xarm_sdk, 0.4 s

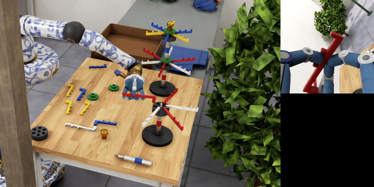R 706 -207 211, 26 -96 -1, -2 0 -100, 6, tips 0 -15 132, 6 6 131, -6 7 130. Base. Camera 1036 -1544 1132, -19 82 -55, 96 27 7
arm.set_servo_cartesian([706.1, -207.3, 210.5, -90.4, -0.8, -164.7])
arm.set_gripper_position(33)
arm.move_thumb(0.0, -14.6, 131.9)
arm.move_index(6.1, 6.4, 130.6)
arm.move_middle(-5.8, 6.7, 130.2)
base.move(0.0, 0.0, 0.0)

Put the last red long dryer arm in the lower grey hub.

arm.set_servo_cartesian([705.2, -205.6, 200.9, -89.6, 0.1, -166.4])
arm.set_gripper_position(2)
arm.move_thumb(0.0, -4.4, 126.7)
arm.move_index(-4.9, -4.5, 117.6)
arm.move_middle(4.1, -2.2, 120.2)
